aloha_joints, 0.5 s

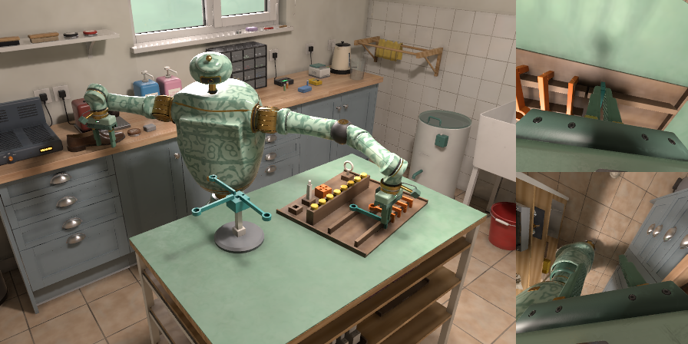R joints 140 89 -102 128 165 -143 98, 336 -392 185, -2 0 -100, 1 -100 0, 60. L joints 118 86 -113 49 128 -104 59, 353 749 47, 0 0 -100, 90 -44 0, 7. Torso joints 252. Base. Camera 1688 721 904, -84 -28 -47, -31 95 -1
[2.066, 1.495, -1.980, 0.848, 2.232, -1.815, 1.028, 0.06, 2.449, 1.549, -1.788, 2.236, 2.878, -2.500, 1.715, 0.54, 0.252, 0.000, 0.000, 0.000]

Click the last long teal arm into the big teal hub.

[2.162, 1.509, -1.883, 1.018, 2.225, -2.025, 1.148, 0.00, 2.449, 1.549, -1.789, 2.236, 2.877, -2.499, 1.714, 0.54, 0.252, 0.000, 0.000, 0.000]
